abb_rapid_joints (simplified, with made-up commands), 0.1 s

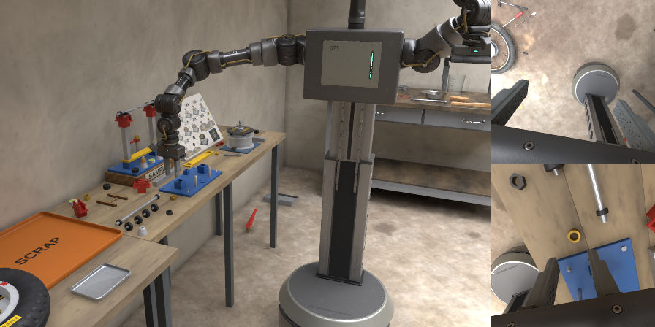R joints 65 73 -97 74 -58 1 102, 391 -643 117, 0 0 -100, -17 -98 0, 37. L joints -27 140 38 112 -72 40 146, 448 374 540, 0 0 -100, 0 -100 0, 110. Torso joints 902. Base. Camera 1857 215 785, -88 -32 -35, -35 94 0
T_ROB_R: MoveAbsJ [64.6,73.3,-96.6,74.1,-58.4,1.4,101.6], v10, fine, tool0;
T_ROB_R: g_MoveTo 37.3;
T_ROB_L: MoveAbsJ [-26.5,139.6,38.3,111.7,-71.5,39.5,146.4], v10, fine, tool0;
T_ROB_L: g_MoveTo 110.0;
Set_torso [901.8];
Set_base [0.0,0.0,0.0];

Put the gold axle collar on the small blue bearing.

T_ROB_R: MoveAbsJ [57.5,68.2,-97.4,65.8,-50.6,3.7,99.9], v400, fine, tool0;
T_ROB_L: MoveAbsJ [-26.5,139.6,38.2,111.7,-71.6,39.5,146.3], v10, fine, tool0;
Set_base [-0.1,0.0,0.0];
